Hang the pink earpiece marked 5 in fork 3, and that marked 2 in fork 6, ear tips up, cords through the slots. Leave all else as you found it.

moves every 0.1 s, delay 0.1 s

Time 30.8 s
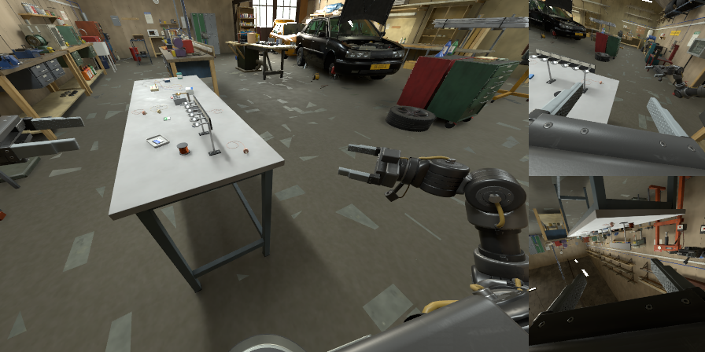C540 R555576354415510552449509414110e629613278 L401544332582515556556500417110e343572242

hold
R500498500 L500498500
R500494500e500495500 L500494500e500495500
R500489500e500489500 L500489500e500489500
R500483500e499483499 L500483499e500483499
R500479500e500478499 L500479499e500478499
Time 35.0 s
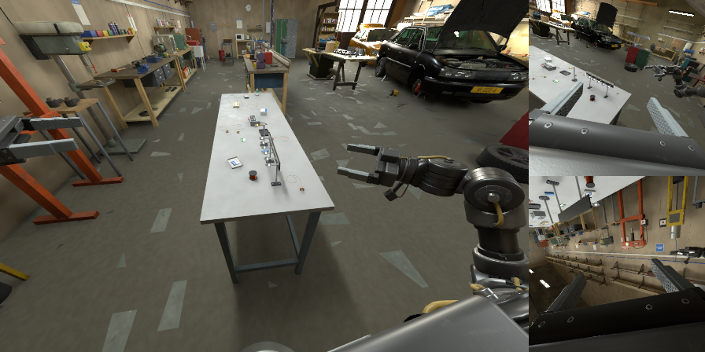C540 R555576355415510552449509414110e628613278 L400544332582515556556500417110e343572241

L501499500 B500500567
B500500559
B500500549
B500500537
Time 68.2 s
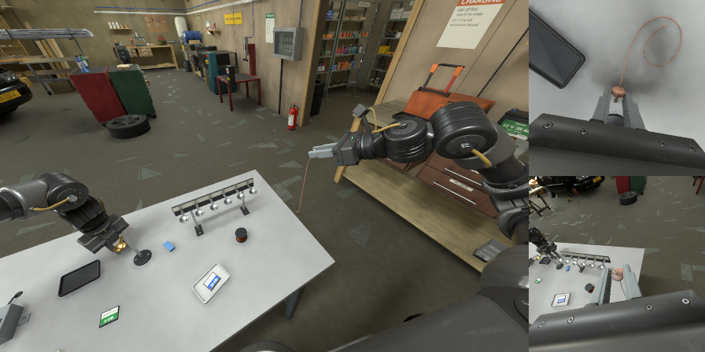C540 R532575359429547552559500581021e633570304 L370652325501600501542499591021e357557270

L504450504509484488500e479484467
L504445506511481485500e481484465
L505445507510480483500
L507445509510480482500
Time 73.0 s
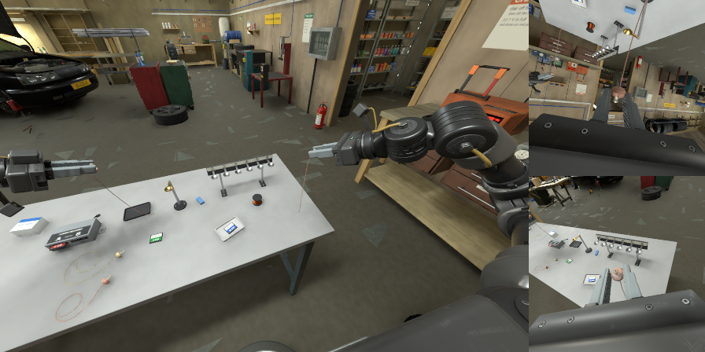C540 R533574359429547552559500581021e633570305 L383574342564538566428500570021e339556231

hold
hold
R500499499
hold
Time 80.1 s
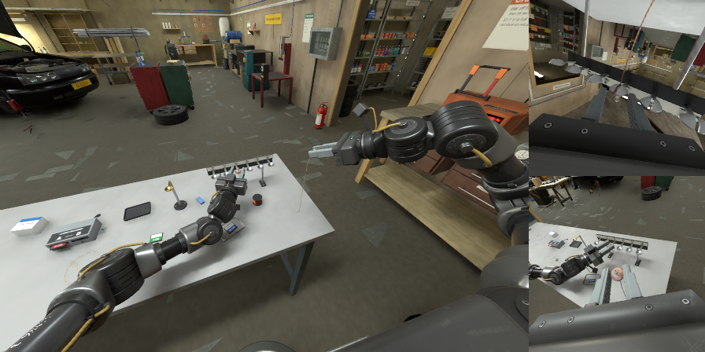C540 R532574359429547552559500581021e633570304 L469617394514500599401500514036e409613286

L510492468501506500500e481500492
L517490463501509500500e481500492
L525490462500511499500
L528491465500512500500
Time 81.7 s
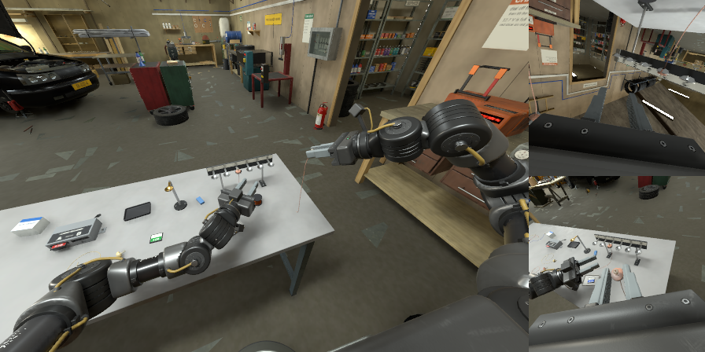C540 R530575361431549553561500579021e629570309 L485610366538499593407500538036e397614281

R476526526495510496500e470495529
R477532530495511495500e468495528
R479536531495511495500e466504526
R480537532496510496500e465512522
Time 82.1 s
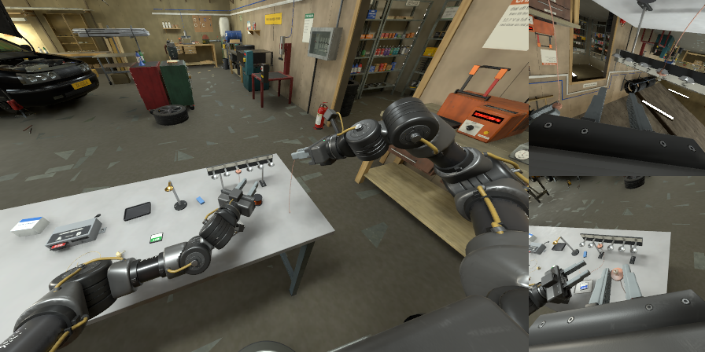C540 R522585371441556558571502570021e617569321 L485610366538499593407500538036e398614281

R481538532496510496500
R482537532496510496500
R485533529497510496500
R488528526497509496500
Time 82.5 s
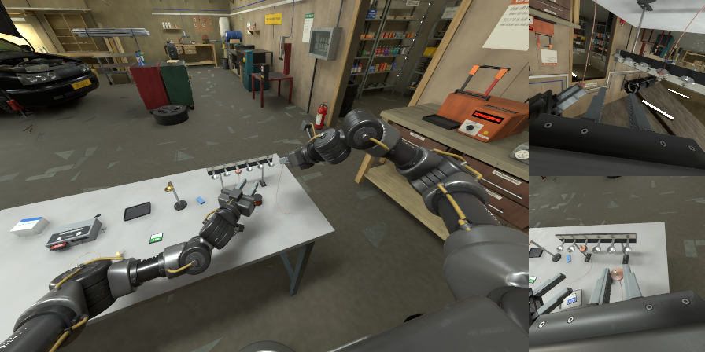C540 R514599383453563562580502560021e603574329 L485610366538499593407500538036e398614281

R491521521498507497500
R493515516
R496510511500502500500
R498506507500502500500
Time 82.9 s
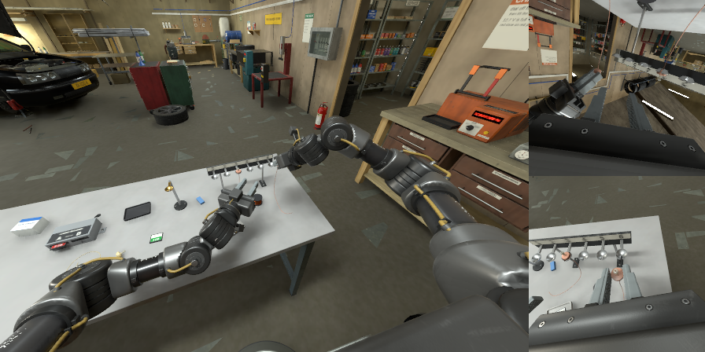C540 R510608392461567563585500552021e594578332 L485610366538499593407500538036e398614281

hold
hold
hold
hold
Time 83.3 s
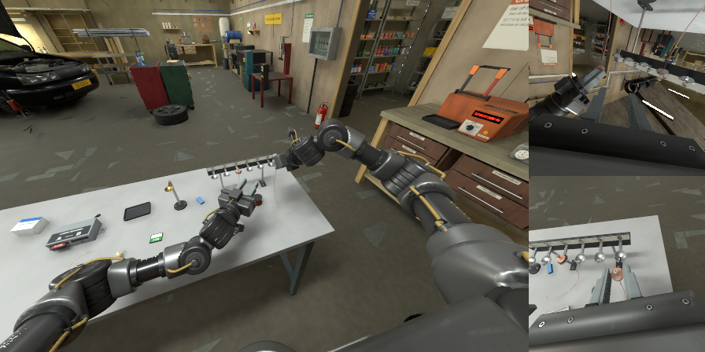C540 R509610394462567564586500551021e592579333 L485610366538499593407500538036e398614281

hold
hold
hold
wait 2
R500502502
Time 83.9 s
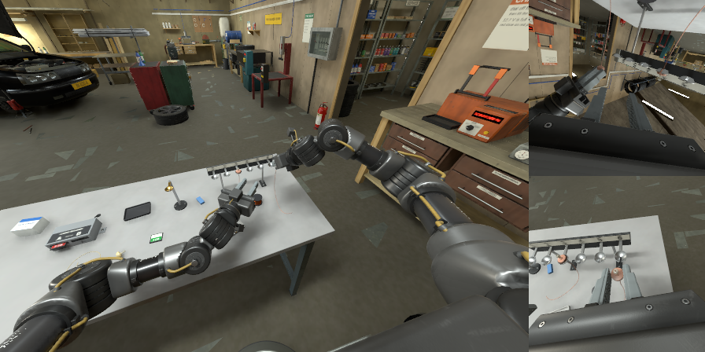C540 R509610394462567564586500551021e593579333 L485610366538499593407500538036e398614281

R499504504
R497506507
R496507508
R496508510
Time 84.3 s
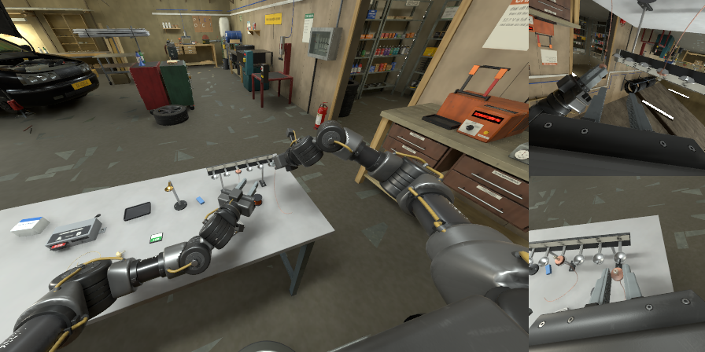C540 R508612396462567564586500551021e592580333 L485610366538499593407500538036e398614281

R496508509
R496508510
R496507509
R496505508
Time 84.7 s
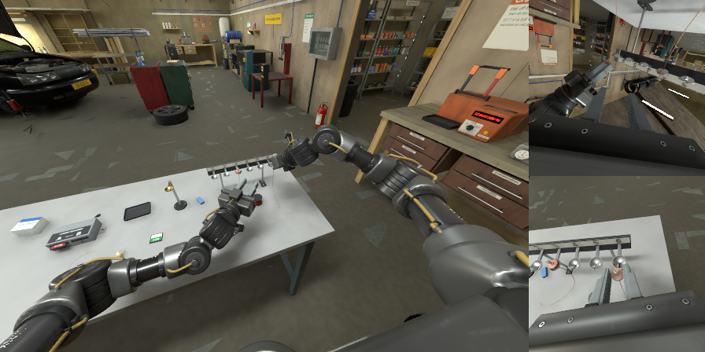C540 R507615400462567564586500551021e590582333 L485610366538499593407500538036e398614281

R497502507
R497500507
R498499506
R498499505
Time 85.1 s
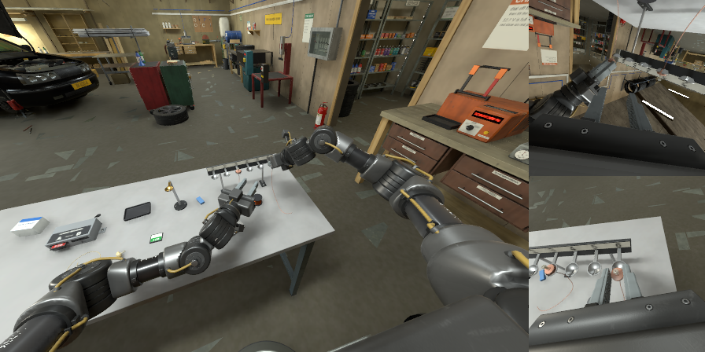C540 R506616403462567564586500551021e588583334 L485610366538499593407500538036e398614281

R498499505
R498499505
R498500505
R498501504
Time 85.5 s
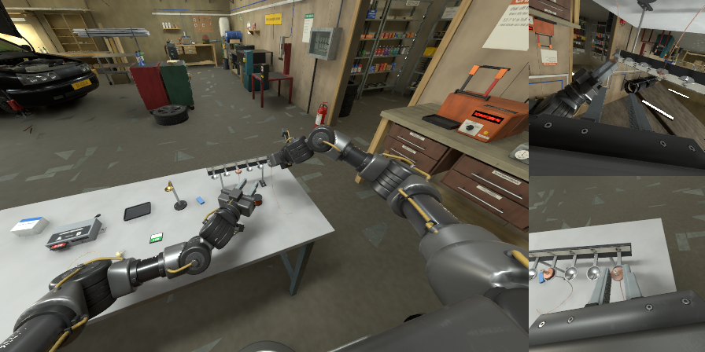C540 R505616405462567564586500551021e586582334 L485610366538499593407500538036e398614281

R499502503
R499503502
R500504501
R500505501
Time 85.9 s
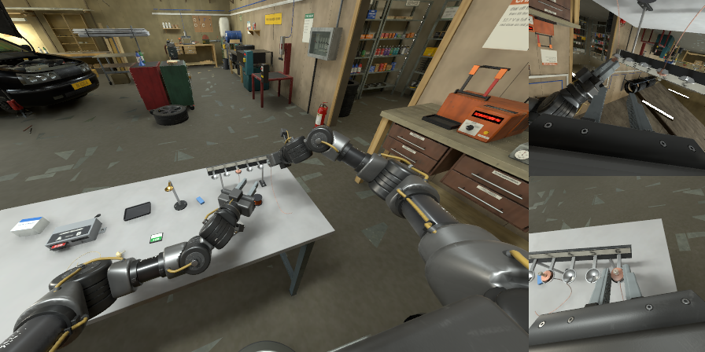C540 R504617407462567564586500551021e586583334 L485610366538499593407500538036e398614281

R500505501
R500504500
hold
R500501500
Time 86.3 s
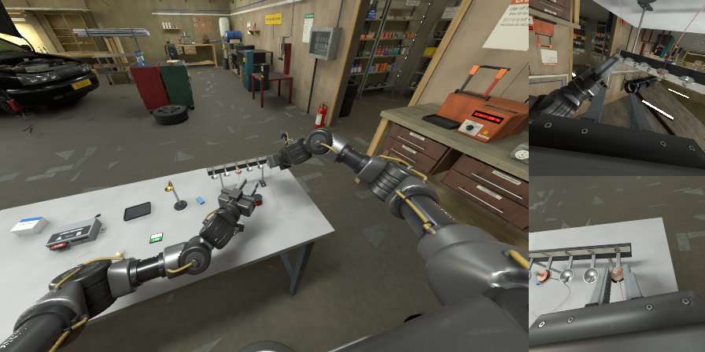C540 R504619407462567564586500551021e585584334 L485610366538499593407500538036e398614281

hold
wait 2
R500500499500500500515
hold
R500500500
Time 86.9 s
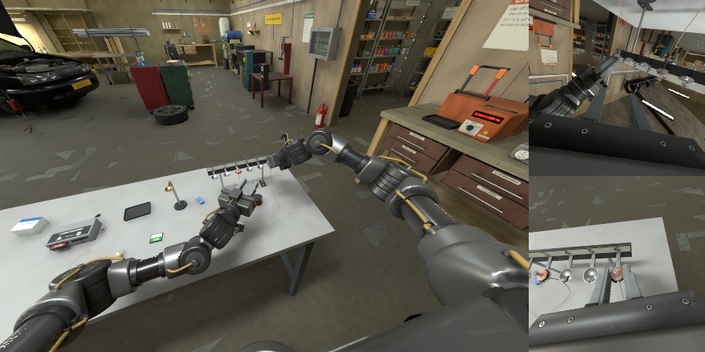C540 R504619407462567564586500551021e585584334 L485610366538499593407500538036e398614281

hold
hold
hold
hold
R503494495
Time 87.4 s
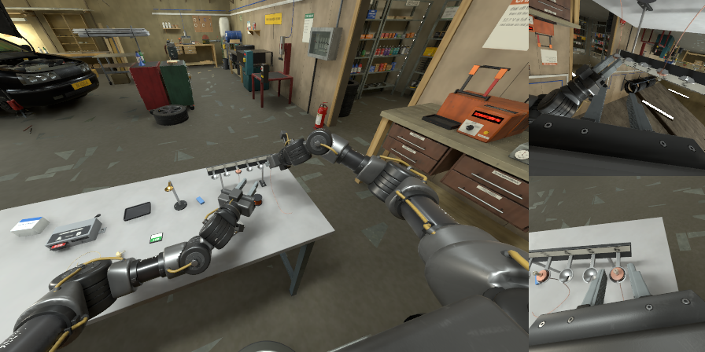C540 R504619407462567564586500551036e585584334 L485610366538499593407500538036e398614281

R505488489500499500500
R509484480500497500500
R510484471500494500500e521490495
R511488461499490500500
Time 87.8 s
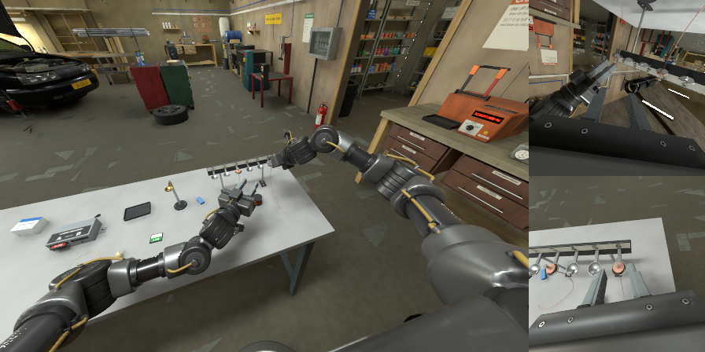C540 R507614401461567563585500553036e589582333 L485610366538499593407500538036e398614281

R511493455499488500500
R510498456500488500500
R508500462500489500500
R506500470500491500500
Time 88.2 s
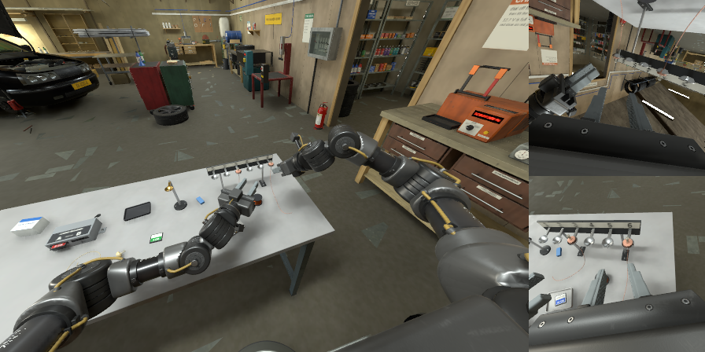C540 R511612385452567557576500565036e600581329 L485610366538499592407500538036e398614281

R505499478499493500500
R503499485
R502499491500498500500
hold
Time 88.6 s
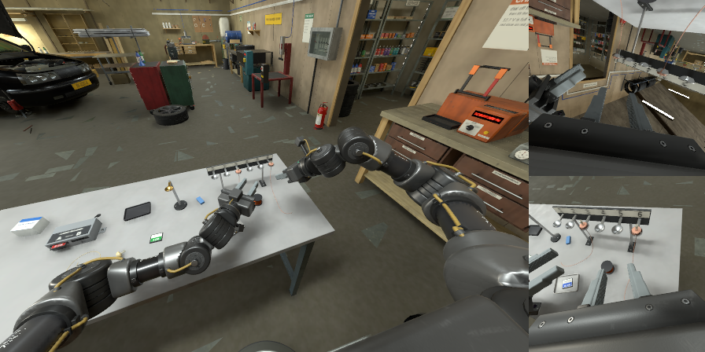C540 R513611377447567552571500571036e606581326 L485610366538499593407500538036e398614281

R500500499500499500500
hold
hold
hold
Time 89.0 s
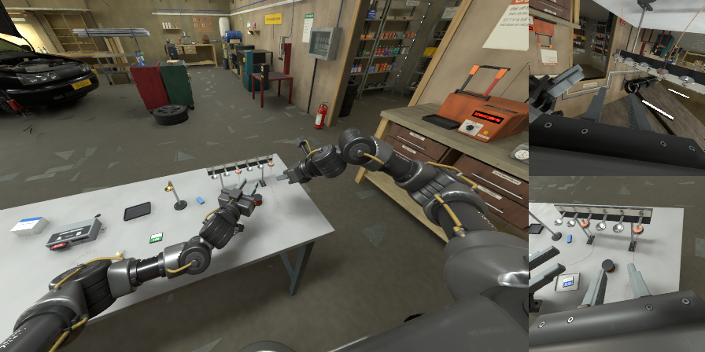C540 R513611376447567552570500571036e607581325 L485610366538499593407500538036e398614281

hold
hold
hold
hold
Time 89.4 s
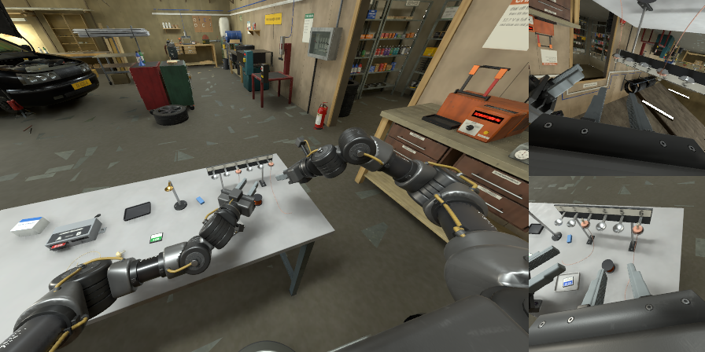C540 R513611376447567552570500571036e607581325 L485610366538499593407500538036e398614281

hold
hold
hold
hold
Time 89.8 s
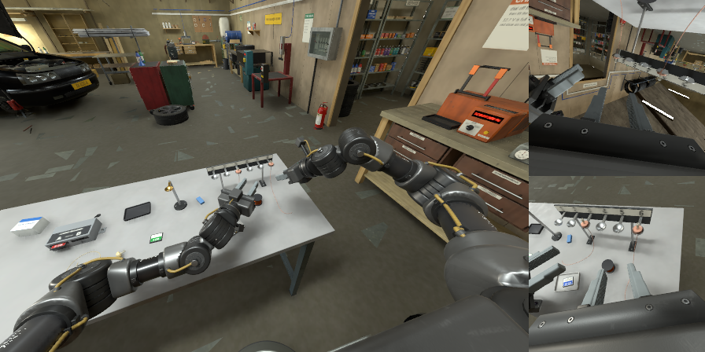C540 R513611376447567552570500571036e607581325 L485610366538499593407500538036e398614281

done
